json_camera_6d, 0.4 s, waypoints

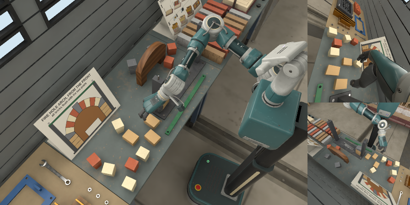R -9 55 1265, -6 40 91, -89 40 -23, 70, tips 15 4 124, 24 89 126, 6 89 125, -10 40 66, -22 39 60. Base. Camera 1369, 1 -51 -86
{"arm": {"position": [-0.009, 0.055, 1.265], "rotation": [0.459, 0.823, -0.334, -0.887, 0.399, -0.235], "gripper": 0.070, "thumb": [0.015, 0.004, 0.124], "index": [0.024, 0.089, 0.126], "middle": [0.006, 0.089, 0.125], "ring": [-0.010, 0.040, 0.066], "little": [-0.022, 0.039, 0.060]}, "base": [0.000, 0.000, 0.000]}

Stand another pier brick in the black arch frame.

{"arm": {"position": [-0.104, 0.149, 1.354], "rotation": [0.670, 0.735, 0.102, -0.654, 0.650, -0.386], "gripper": 0.070, "thumb": [0.015, 0.004, 0.124], "index": [0.024, 0.089, 0.126], "middle": [0.006, 0.089, 0.125], "ring": [-0.010, 0.040, 0.066], "little": [-0.021, 0.039, 0.059]}, "base": [0.000, 0.000, 0.000]}
